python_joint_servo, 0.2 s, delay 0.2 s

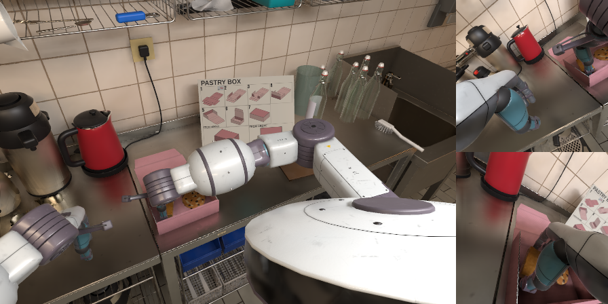R joints 112 20 -96 105 47 -95 107, 719 73 924, 2 -1 -100, 93 -36 2, 52, tips 22 9 154, 21 108 155, 9 55 81. L joints 135 79 -109 134 60 -67 62, 599 315 1026, 0 0 -100, -100 -1 0, 37, tips 21 -29 153, 29 -87 154, 6 -87 154. Torso joints 440. Base. Camera 75 191 1700, 67 -37 -64, -46 -89 3
right.servo_j([1.948, 0.342, -1.672, 1.829, 0.813, -1.666, 1.864])
right.gripper.move(0.052)
right.move_thumb(0.022, 0.009, 0.154)
right.move_index(0.021, 0.108, 0.155)
right.move_middle(0.009, 0.055, 0.081)
left.servo_j([2.360, 1.371, -1.899, 2.332, 1.040, -1.168, 1.091])
left.gripper.move(0.037)
left.move_thumb(0.021, -0.029, 0.153)
left.move_index(0.029, -0.087, 0.154)
left.move_middle(0.006, -0.087, 0.154)
torso.move(0.440)
base.move(0.000, 0.000, 0.000)

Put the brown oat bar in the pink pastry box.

right.servo_j([1.956, 0.343, -1.662, 1.834, 0.822, -1.676, 1.860])
right.gripper.move(0.053)
right.move_thumb(0.023, 0.008, 0.154)
right.move_index(0.021, 0.109, 0.155)
right.move_middle(0.009, 0.055, 0.080)
left.move_thumb(0.021, -0.030, 0.153)
left.move_middle(0.006, -0.086, 0.154)
